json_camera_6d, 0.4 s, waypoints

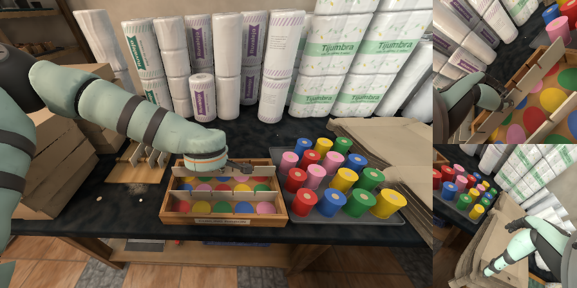R 495 136 174, 5 76 65, 24 -64 73, 81, tips 13 -10 103, 18 89 104, 3 90 105. L 19 72 478, 8 73 67, -13 68 -72, 0, tips 12 -33 104, 18 -46 105, 4 -45 105. Base. Head 14 29. Camera 450, -5 -76 -65
{"right": {"position": [0.495, 0.136, 0.174], "rotation": [-0.970, -0.119, 0.212, 0.239, -0.638, 0.732], "gripper": 0.081, "thumb": [0.013, -0.010, 0.103], "index": [0.018, 0.089, 0.104], "middle": [0.003, 0.090, 0.105]}, "left": {"position": [0.019, 0.072, 0.478], "rotation": [0.988, 0.031, -0.154, -0.134, 0.678, -0.723], "gripper": 0.000, "thumb": [0.012, -0.033, 0.104], "index": [0.018, -0.046, 0.105], "middle": [0.004, -0.045, 0.105]}, "base": [0.000, 0.000, 0.000], "head": [0.246, 0.502]}

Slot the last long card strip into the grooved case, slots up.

{"right": {"position": [0.495, 0.136, 0.175], "rotation": [-0.970, -0.117, 0.213, 0.238, -0.642, 0.729], "gripper": 0.081, "thumb": [0.013, -0.010, 0.103], "index": [0.018, 0.089, 0.104], "middle": [0.003, 0.090, 0.105]}, "left": {"position": [0.019, 0.081, 0.486], "rotation": [0.989, 0.025, -0.148, -0.125, 0.678, -0.724], "gripper": 0.001, "thumb": [0.013, -0.047, 0.099], "index": [0.018, -0.038, 0.102], "middle": [0.004, -0.041, 0.103]}, "base": [0.000, 0.000, -0.001], "head": [0.242, 0.505]}
